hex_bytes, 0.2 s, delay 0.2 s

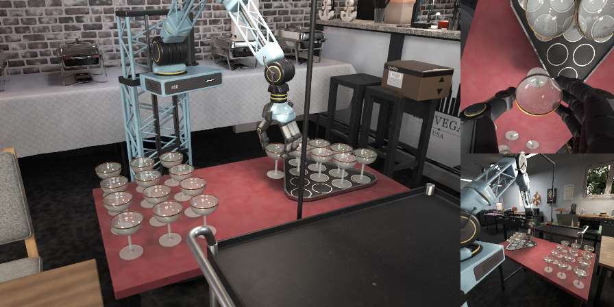R 167 530 1318, 0 100 0, 78 0 -62, 80, tips 0 -49 176, 30 44 178, 0 54 178, -30 44 179. Base. Camera 689, 0 39 92, 100 1 0

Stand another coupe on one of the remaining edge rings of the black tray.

91FA018047FA7F88EC929800800800800800800800800800800800800800800800
